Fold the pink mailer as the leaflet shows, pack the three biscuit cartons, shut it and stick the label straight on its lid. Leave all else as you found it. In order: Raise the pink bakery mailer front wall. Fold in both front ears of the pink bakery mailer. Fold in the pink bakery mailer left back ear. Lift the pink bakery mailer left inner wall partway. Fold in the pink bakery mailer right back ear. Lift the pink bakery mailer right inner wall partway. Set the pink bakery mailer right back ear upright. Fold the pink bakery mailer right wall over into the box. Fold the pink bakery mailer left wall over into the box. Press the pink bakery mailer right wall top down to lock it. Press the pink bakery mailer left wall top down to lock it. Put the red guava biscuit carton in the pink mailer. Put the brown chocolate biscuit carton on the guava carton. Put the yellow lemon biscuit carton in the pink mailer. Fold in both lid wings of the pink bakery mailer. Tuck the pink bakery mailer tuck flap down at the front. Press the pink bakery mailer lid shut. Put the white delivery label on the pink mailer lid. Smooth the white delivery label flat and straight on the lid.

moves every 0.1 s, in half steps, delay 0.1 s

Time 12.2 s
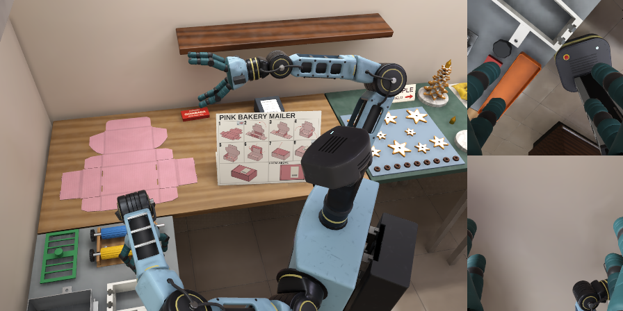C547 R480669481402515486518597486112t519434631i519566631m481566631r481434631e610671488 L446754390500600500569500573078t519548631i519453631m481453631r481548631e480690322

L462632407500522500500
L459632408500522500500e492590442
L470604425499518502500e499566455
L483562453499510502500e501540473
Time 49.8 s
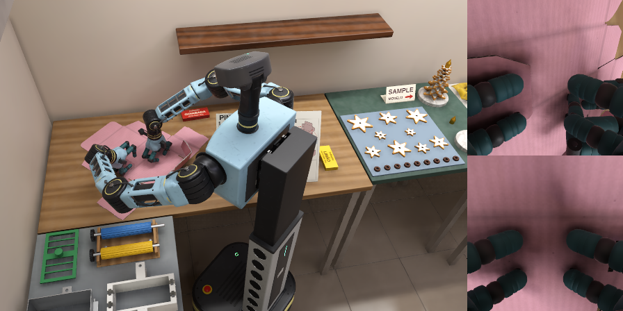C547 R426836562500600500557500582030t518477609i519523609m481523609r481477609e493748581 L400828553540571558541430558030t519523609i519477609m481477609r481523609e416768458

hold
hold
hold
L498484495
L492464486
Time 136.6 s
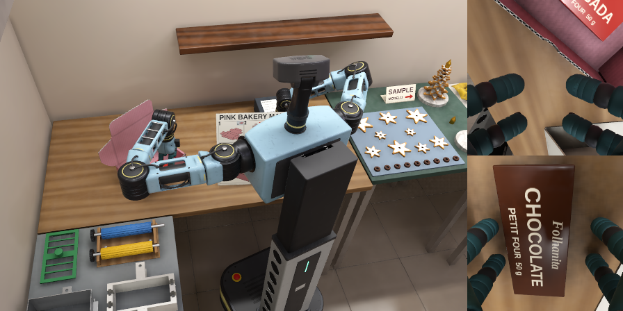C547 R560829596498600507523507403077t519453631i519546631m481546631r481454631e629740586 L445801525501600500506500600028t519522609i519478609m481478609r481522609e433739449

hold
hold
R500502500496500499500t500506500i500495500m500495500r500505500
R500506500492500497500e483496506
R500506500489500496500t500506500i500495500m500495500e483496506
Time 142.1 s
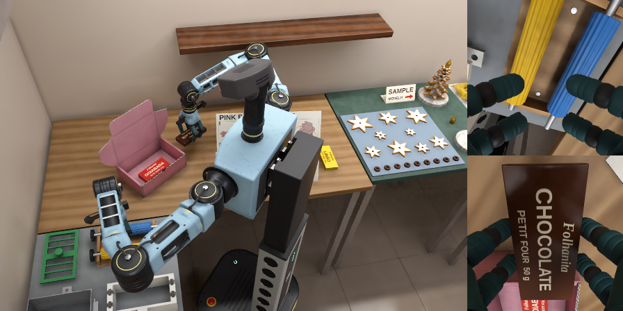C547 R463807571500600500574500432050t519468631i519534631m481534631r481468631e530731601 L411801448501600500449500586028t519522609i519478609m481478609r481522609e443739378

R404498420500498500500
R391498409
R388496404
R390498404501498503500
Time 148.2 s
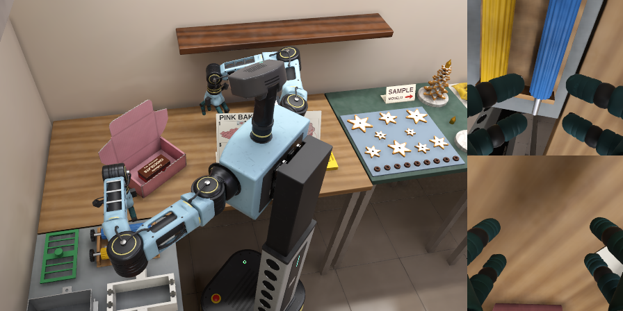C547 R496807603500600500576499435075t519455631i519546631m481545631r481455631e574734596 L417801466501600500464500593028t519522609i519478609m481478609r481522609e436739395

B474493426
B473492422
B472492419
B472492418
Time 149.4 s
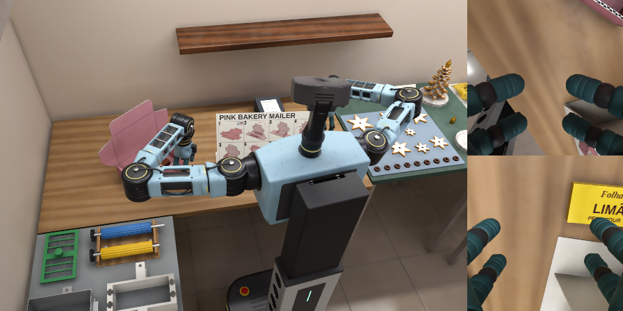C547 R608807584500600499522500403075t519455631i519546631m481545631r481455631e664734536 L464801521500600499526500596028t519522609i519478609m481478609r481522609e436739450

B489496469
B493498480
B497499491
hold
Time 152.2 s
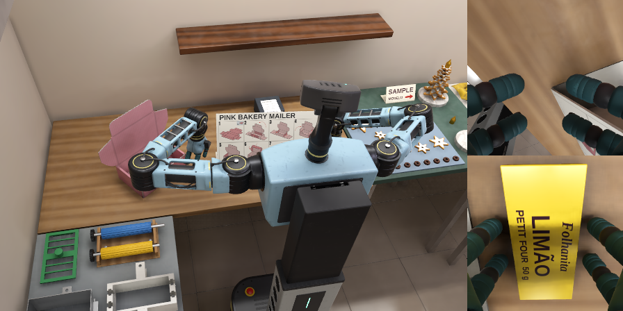C547 R612830562500600500599500514071t519456631i519543631m481544631r481456631e670741526 L473801526501600500536500593028t519522609i519478609m481478609r481522609e439739458

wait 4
Rt500505500i500495500m500495500r500505500
hold
Rt500505500i500495500r500505500
Rt500505500i500495500m500495500r500505500
Rt500505500i500495500m500495500r500505500
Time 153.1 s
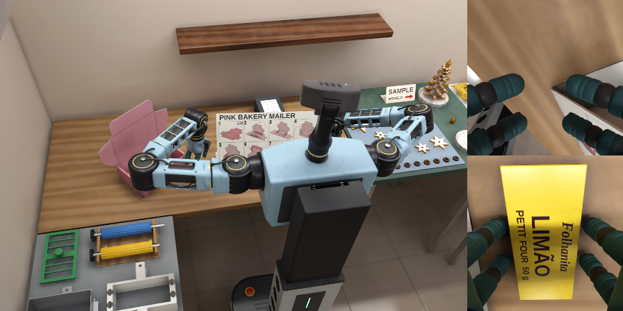C547 R612830562500600500599500514062t519461631i519539631m481539631r481461631e671741525 L473801526501600500536500593028t519522609i519478609m481478609r481522609e439739458

Rt500505500i500495500m500495500r500505500
Rt500505500i500495500m500495500r500505500
Rt500501500i500495500m500495500r500505500
Ri500499500m500499500r500501500
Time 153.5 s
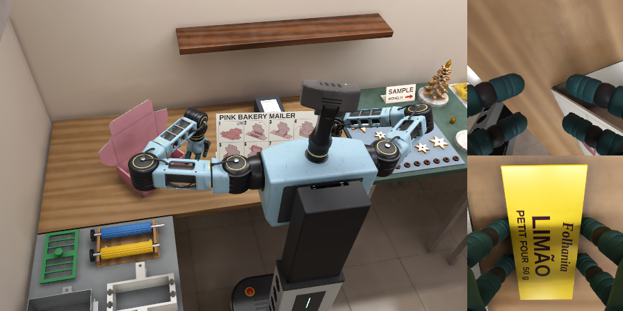C547 R612830562500600500599500514052t519466631i519534631m481534631r481466631e671741525 L473801526500600500536500593028t519522609i519478609m481478609r481522609e439739458

Rt500505499i500492499m500492499r500508499
Rt500511498i500484497m500484497r500516497
Rt500515497i500478495m500478495r500522495
hold
Rr500520496
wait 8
R504484501500494500500
R512456509500486500500
R524426522500466500500
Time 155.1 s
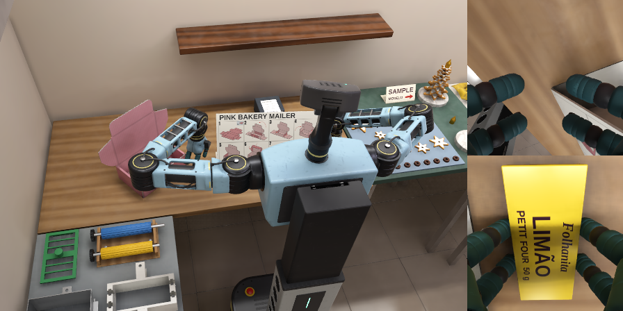C547 R612829562500600500599500516050t519467630i519533631m481533631r481468631e671741525 L473801526501600499536500593028t519522609i519478609m481478609r481522609e439739458

R534404536500442500500
R537406543498420499500
R530426545498406499500
R521450542498398499500e494478504
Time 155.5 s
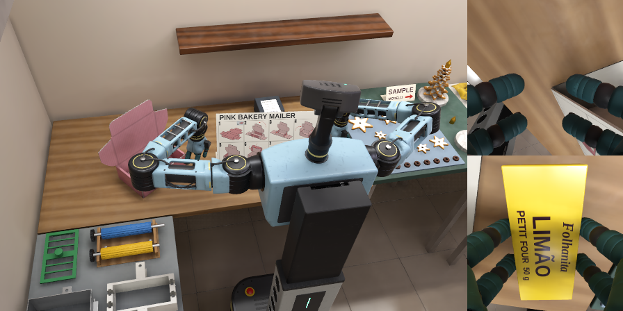C547 R618814568500600500586500552050t519467630i519533631m481533631r481468631e674736522 L473801526501600500536500593028t519522609i519478609m481478609r481522609e439739458

R513468539500396500500
R510476536500394500500
R508478535500394500500
R508480535501394498500
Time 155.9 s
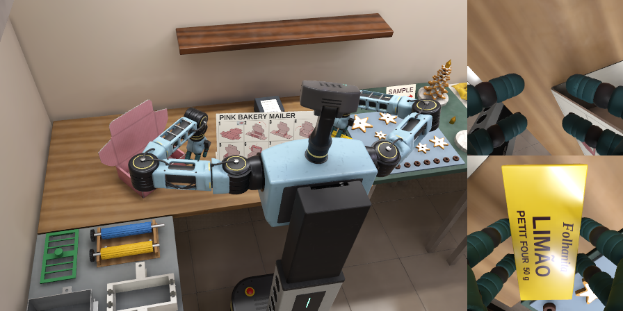C547 R620810574500600500550500587050t519467630i519533631m481533631r481468631e673734523 L473801526501600500536500593028t519522609i519478609m481478609r481522609e439739458

R508480535501394498500
R507484528501412498500
R505488517500442500500
R502494507
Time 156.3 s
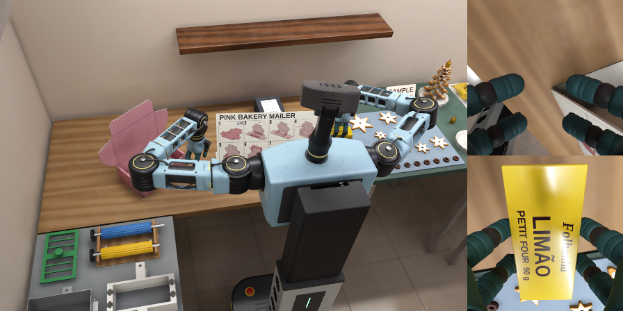C547 R621807580500600500494500600050t519467630i519533631m481533631r481468631e671734525 L473801526500600500536500593028t519522609i519478609m481478609r481522609e439739458

hold
hold
hold
hold
B501503506
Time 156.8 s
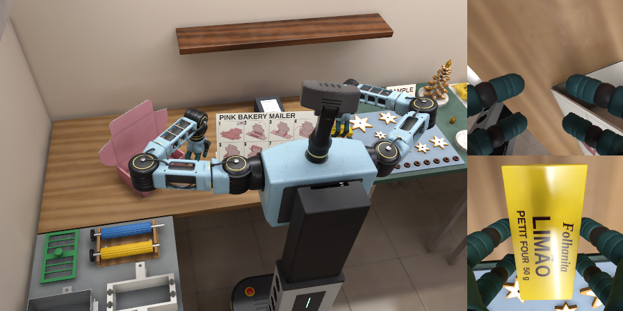C547 R621807580500600500490500599050t519467630i519533631m481533631r481468631e671734525 L473801526500600500536500593028t519522609i519478609m481478609r481522609e439739458

B504507517
B507513530
B509518541
B511523551
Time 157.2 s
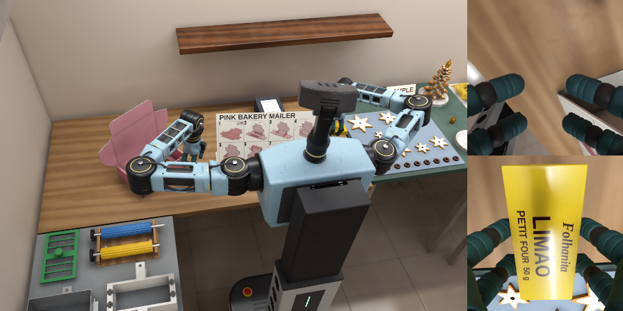C547 R609807584500600500484500599050t519467630i519533631m481533631r481468631e659734535 L465800522500600500530500595028t519522609i519478609m481478609r481522609e433740450

B513527560
B515530568
B516532574
B516534578
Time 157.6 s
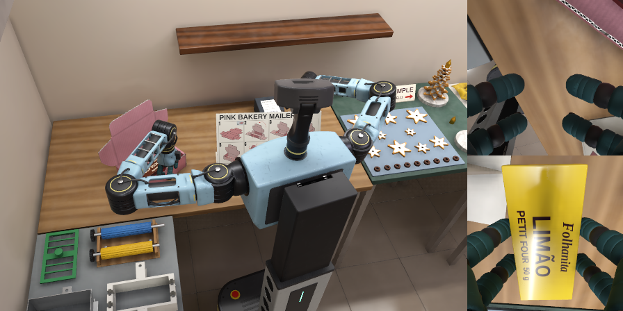C547 R570807593500600500466500594050t519467630i519533631m481533631r481468631e627734554 L440801505500600500512500599028t519522609i519478609m481478609r481522609e422739427

B516536579
B517535579
B516534577
B515532572
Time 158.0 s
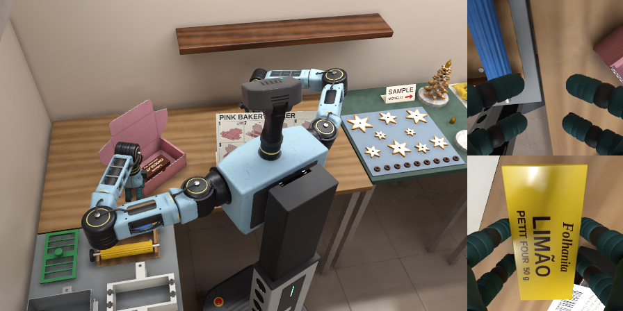C547 R527807594500600500447500585050t519467630i519533631m481533631r481468631e596734566 L417801481501600500491500600028t519522609i519478609m481478609r481522609e416739404

B514529565
B513525558
B510521549
B508517537
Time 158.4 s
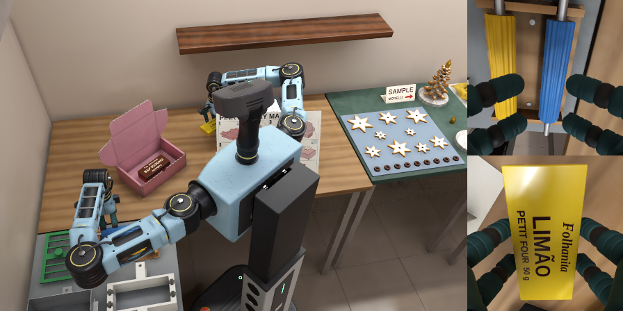C547 R485807586501600500432500573050t519467630i519533631m481533631r481468631e559734572 L400801454501600500472500596028t519522609i519478609m481478609r481522609e414739379

B506511525
B503506513
hold
hold
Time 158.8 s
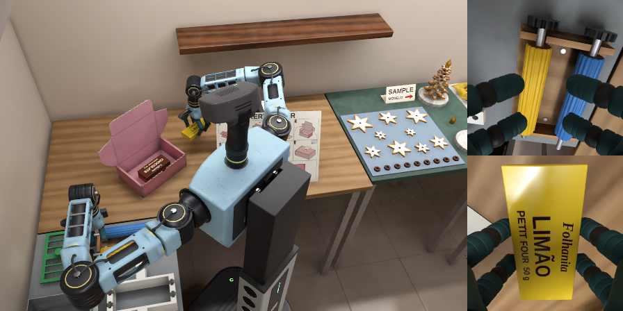C547 R468807580501600500426500567050t519467630i519533631m481533631r481468631e543734573 L395801441501600500464500593028t519522609i519478609m481478609r481522609e415739368

hold
hold
hold
Lt500500501m500500501r500500501
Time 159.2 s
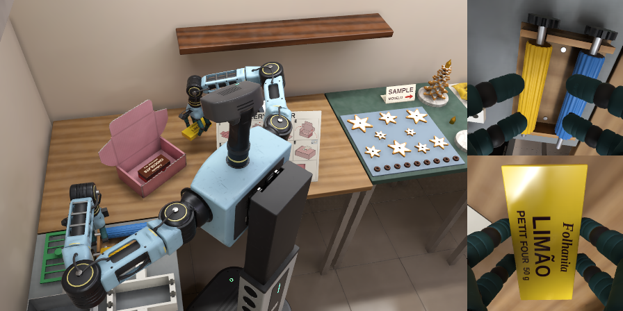C547 R469807580500600500426500567050t519467630i519533631m481533631r481468631e543734573 L395801442501600500464500593028t519522609i519478609m481478609r481522609e415739368

Lt500506508i500494508m500494508r500506508
Lt500519518i500480519m500480519r500520519
Lt500533521i500465521m500465521r500535521
Lt500537514i500463515m500463515r500537515
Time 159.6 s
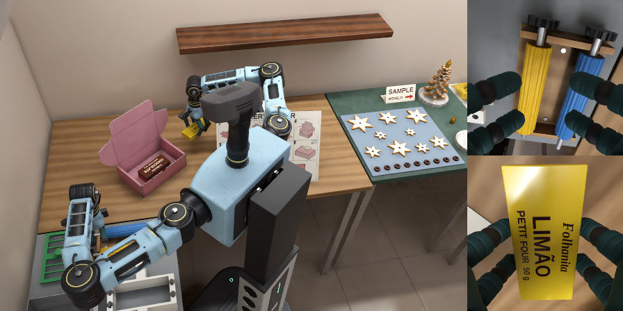C547 R469807580500600500426500567050t519467630i519533631m481533631r481468631e543734573 L395801442501600500464500593040t519529617i519472616m481472617r481528616e415739368

Li500475506m500475506r500525506
Lt500512500i500485500m500485500r500515500
Lt500504500i500494500
Lt500501500i500497500
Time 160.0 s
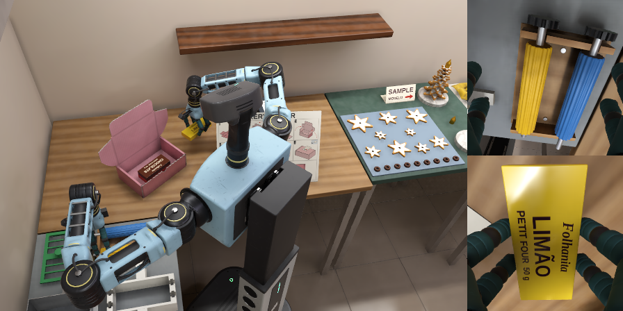C547 R469807580500600500426500567050t519467630i519533631m481533631r481468631e543734573 L395801442501600500464500593112t519565631i519436631m481436631r481564631e415739368

R496498492 L502498507500498500500t500493500i500508500m500508500r500492500
R474498471 L498494535500490500500t500488500i500512500m500513501r500487501
R449498447 L493490566500482500500r500487500
R432498430 L489488590500476500500t500490500i500511500m500511500r500489500
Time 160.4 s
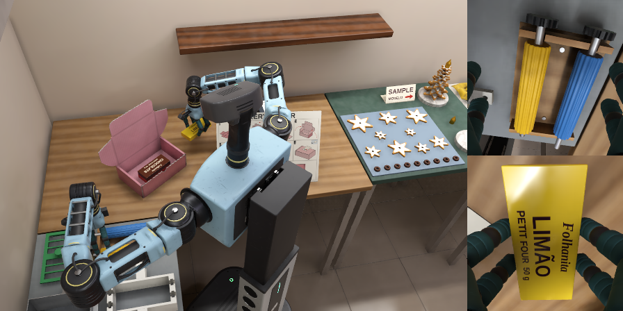C547 R467807578500600500426500567050t519467630i519533631m481533631r481468631e540734573 L395800444501600500462500592099t519557632i519442631m481443632r481557631e412740372

R422498422 L487488600500474500500t500498500i500505501m500505501r500495501
R421496418 L488486604501472503500t500489501i500518501m500518501r500483501
R422496416 L489484605501472503500t500497500i500503500m500503500r500498500
R422494416e410496478 L492484604501470503500t500497499i500501499m500501499
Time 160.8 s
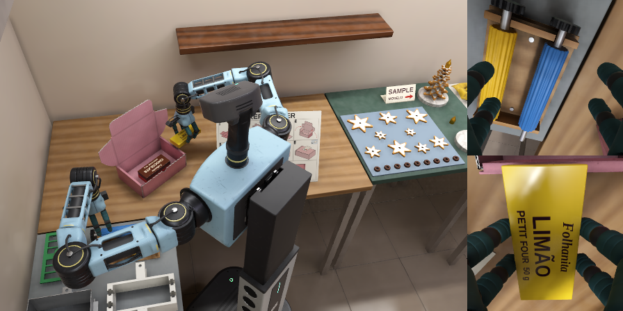C547 R454807566501600500426501567050t519467630i519533631m481533631r481468631e527733571 L392799460501600499449501586078t519549632i519454632m481454633r481545632e404740387

R422496416e412494472 L489484605502470501500t500494499i500508499m500507499r500492499
R421498418 L489484605502472501500t500501499i500497499m500497499r500503499e477494602
R421498418 L488486604501472503500
R421496418 L488484604501472503500
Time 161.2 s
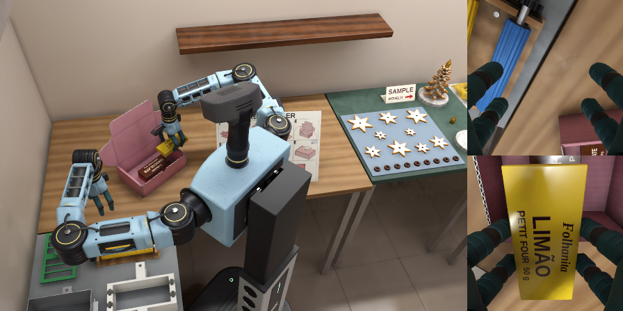C547 R443806555501600500426501567050t519467630i519533631m481533631r481468631e516733568 L390797475501600499437501578070t519544631i519458632m481457632r481542632e400740399

R428496423501498503500 L490486597501474503500
R450496444 L494490568501480503500
R473496469 L499492538
hold
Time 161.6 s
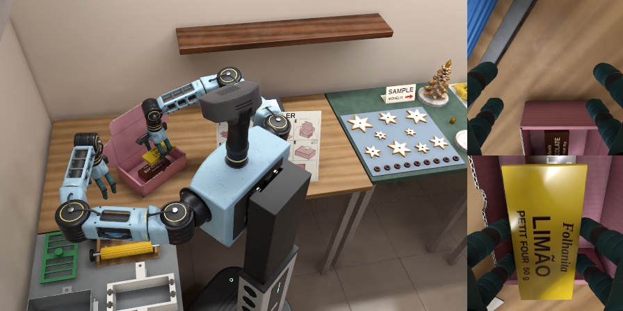C547 R431806542501600500426500567050t519467630i519533631m481533631r481468631e502733560 L388795491501600499426501567080t519548631i519452631m481452631r481548631e399739416

L503496503
L502498501502500501500
Lt500498500i500501500m500501500r500498500
R492520497 Lt500488500i500512500m500512500r500488500
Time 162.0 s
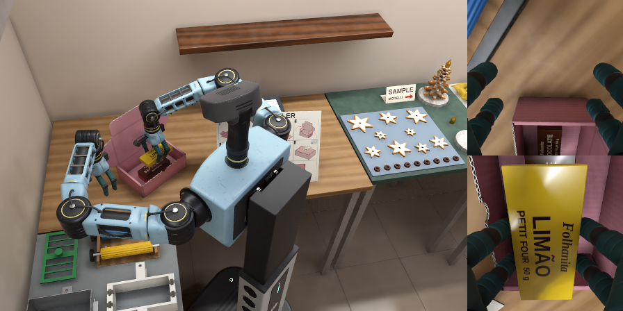C547 R430806541500600501426500567050t519467630i519533631m481533631r481468631e502733560 L388794492500600500425500566080t519548631i519452631m481452631r481548631e399739416

R476554491 Lt500495500i500507500m500506500r500493500
R472574490500502500500 Lt500487500i500520499m500520499r500480499
R478578490t500512498 Lt500495500i500505500m500504500r500495500
R489558494 Lt500497500i500504500m500504500r500496500
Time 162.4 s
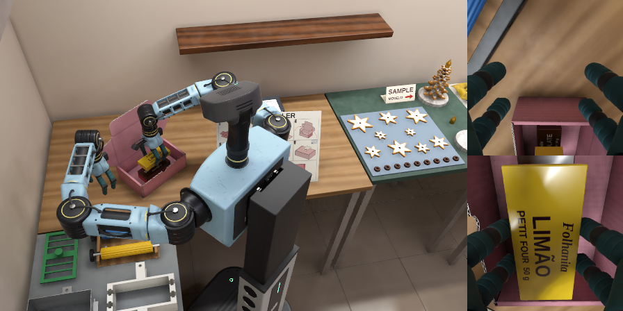C547 R427814540501600500426500567050t519467630i519533631m481533631r481468631e498738557 L388794492500600500425500567058t519538631i519464631m481464631r481535631e399739416

R499534497 Lt500500501i500498500m500498500r500503500
Lt500501500i500498500
hold
hold
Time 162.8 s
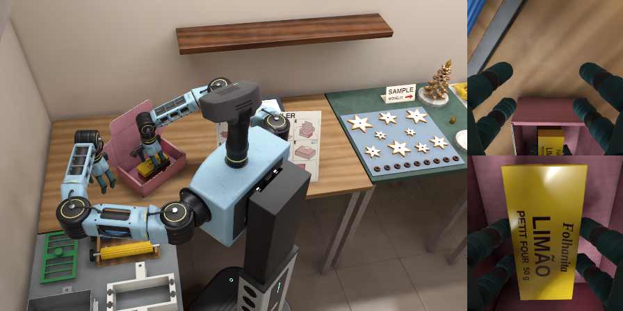C547 R425819540500600500426500567050t519467630i519533631m481533631r481467631e497741556 L388794492500600500425500567056t519537631i519465631m481464631r481535631e399739416

hold
Lt500499500
Rt500508499i500485497m500486497r500514497 L501494504t500493500i500507500m500507500r500493500
Rt500502500i500496500m500496500r500504500 L492478523504500501500t500488500i500512500m500512500r500488500
Rt500499500i500501500m500501500r500499500 L482460544508500503500t500488500i500512500m500512500r500488500
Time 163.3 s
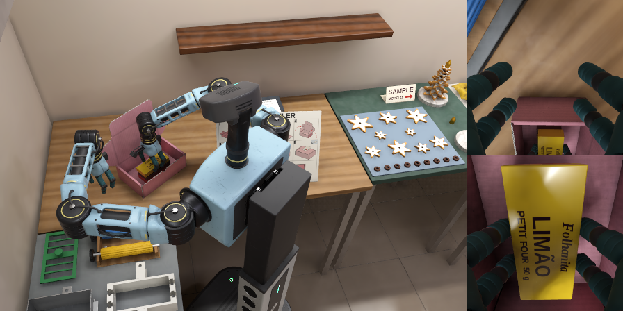C547 R425820540500600500426500567051t519467631i519534631m481534631r481467631e497741556 L388794493500600500425500567046t519531631i519468631m481469631r481531631e399739417

Rt500497500i500503500m500503500r500497500 L473446562509500503500t500497499i500504499m500505499r500496499
Rt500495500i500505500m500505500r500494500 L470440570511500504500t500489498i500516496m500516496r500484496
Rt500492500i500508500m500508500r500491500 L469438572511502504500t500496499i500507499m500507499r500494499
R503498499i500506500m500506500r500493500 L469436572511502504500t500488497i500518495m500518495r500483495
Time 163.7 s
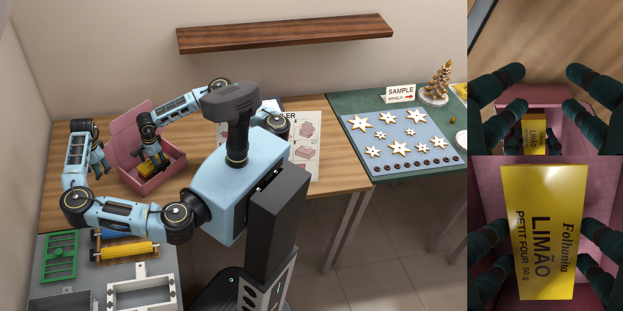C547 R425820540500600500426500567060t519462631i519538631m481539631r481462631e497741556 L382785504499600505426496567023t519520630i519481629m481482629r481518629e400736426

R503492499t500496500r500496500 L470436570511500504500t500499500i500502500m500502500r500498500
R504476499i500501500m500501500r500499500 L472442564511500504500t500503502i500494502m500494502r500505502
R512438502 L483458547509500503500
R518410502
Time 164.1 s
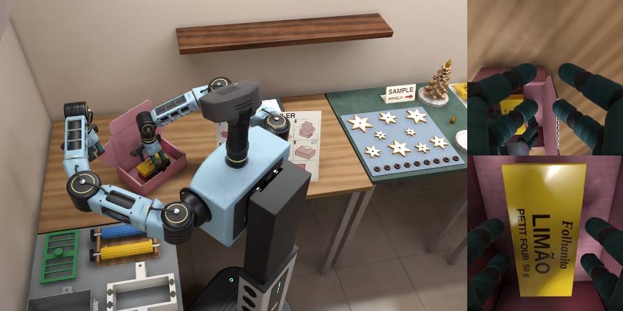C547 R426816540500600500426500567068t519458631i519542631m481542631r481458631e497739557 L378776514498599511426491567024t519521631i519481630m481481630r481519630e403732436

R518420502 Lt500501500
hold
R506480500
L501500498
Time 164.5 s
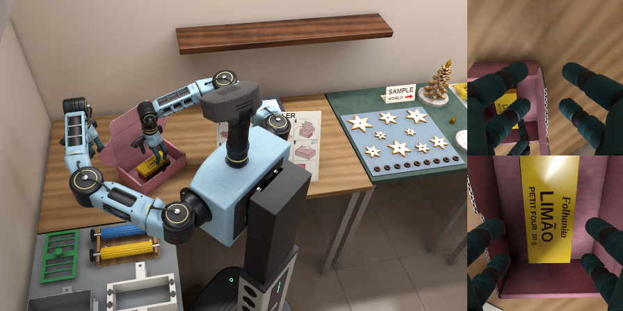C547 R428807540500600501426499567068t519458631i519542631m481542631r481458631e500734559 L377775515497599512426490566028t519522631i519478631m481478631r481521631e404731437

hold
R503498499t500502500i500499500m500499500r500501500
R520480514t500513500i500488500m500488500r500512500 L511500506
R549454541 L523504519
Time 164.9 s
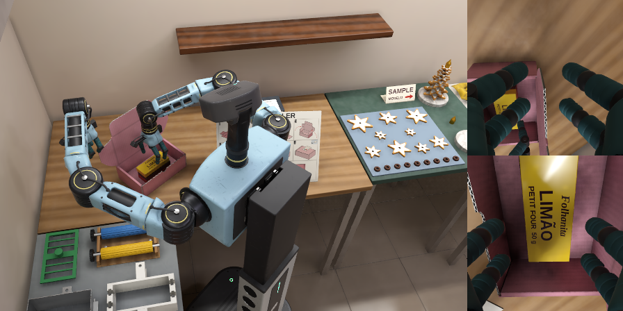C547 R428806540500600500426500567067t519459631i519541631m481542631r481458631e500734559 L377775516497599512426490566028t519522631i519478631m481478631r481521631e404731437

R573430567t500512500i500488500m500488500r500512500 L533508531
R587418583t500511500i500488500m500488500r500512500 L541510539
R584412590497500501500t500502500i500496499m500496499r500504499 L542510541
R572410594496500505500t500507499i500490498m500489498r500511498 L541510540
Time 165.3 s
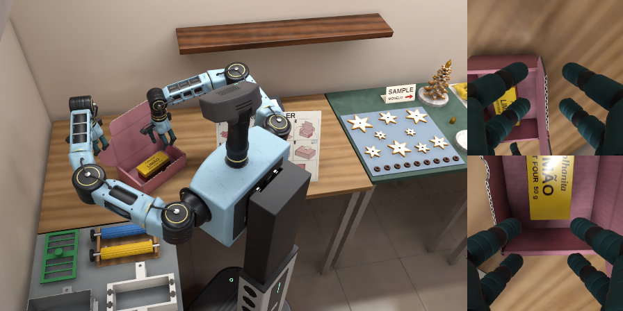C547 R438796551499600501426499567037t519474631i519527631m481527631r481473631e511730565 L382776520497599512426490567028t519522631i519478631m481478631r481521631e405732440

R550410601496500511500t500501500i500498500m500498500r500503500 L533508531
R527410608493500519500t500506499i500491498m500491498r500509498 L521506518
R505416608491502524500t500501501i500499501m500499501r500500501e546486508
R486424603490502528500t500504500i500494499m500494499r500506499
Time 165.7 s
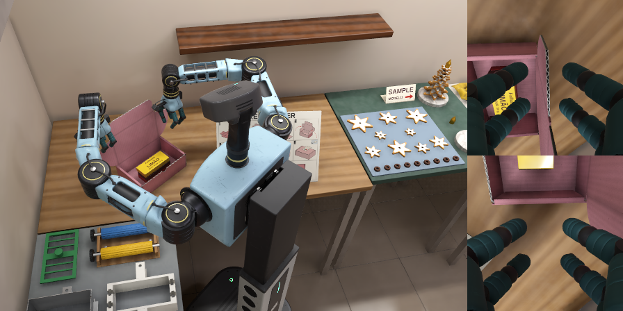C547 R445780569490599496426495567025t519479630i519520630m481520630r481480630e527726570 L386778526497599512426490566028t519522631i519478631m481478631r481521631e407732445

R464450581489502526500t500499501i500502501m500501501r500499501
R445480550490502522500i500502501m500502501r500498501
R447502523493500514500
hold
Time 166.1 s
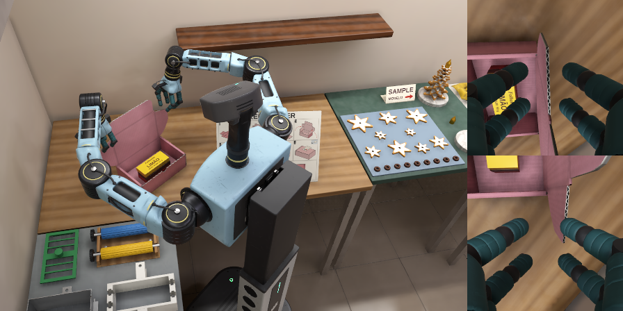C547 R438775580478597490428491569027t519478631i519521631m481521631r481479631e525726570 L387778526497599512426490566028t519522631i519478631m481478631r481521631e407733445

R483504500
hold
hold
hold
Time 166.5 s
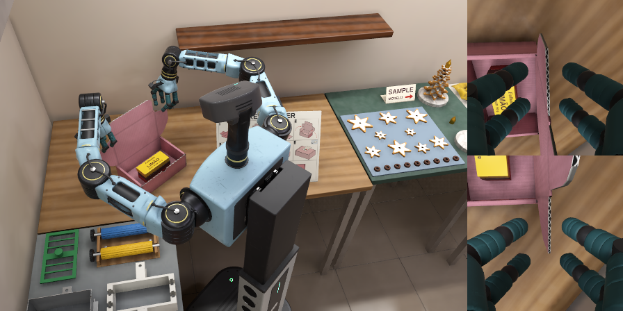C547 R436776580477597489428490569028t519478631i519522631m481522631r481478631e524727569 L386778526497599512426490566028t519522631i519478631m481478631r481521631e407733445

hold
hold
R499500496 L499500496
R500498494
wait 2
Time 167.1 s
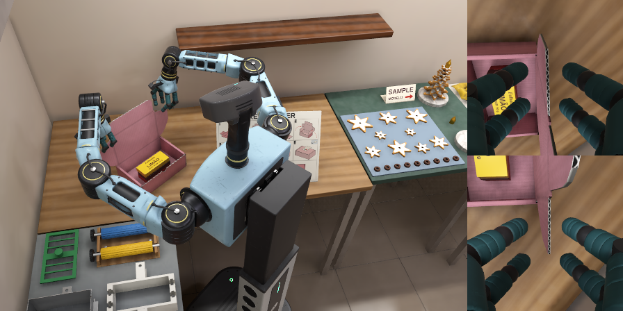C547 R436776580477597490428490569028t519478631i519522631m481522631r481478631e524727569 L386778526497599512426490566028t519522631i519478631m481478631r481521631e407733445

hold
hold
R501506496 L501504496
R501518496e494520498 L501518496e503516503
R501534496e494536498 L501534496e503532503
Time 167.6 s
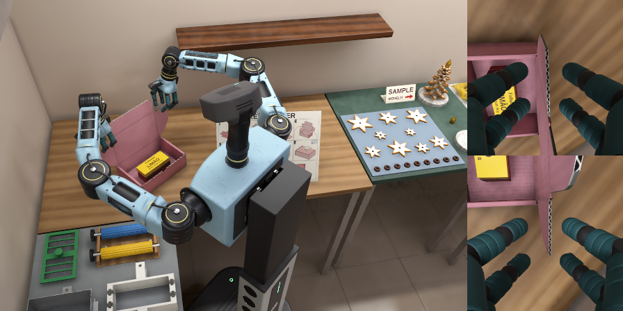C547 R436776580476597490428490568028t519478631i519522631m481522631r481478631e524727569 L386778526497599512426490566028t519522631i519478631m481478631r481521631e407733445

R501544498e494548498 L501544496e502546505
R501542498e494546498 L501542496e502546505
R501528498 L501528496
L501514496
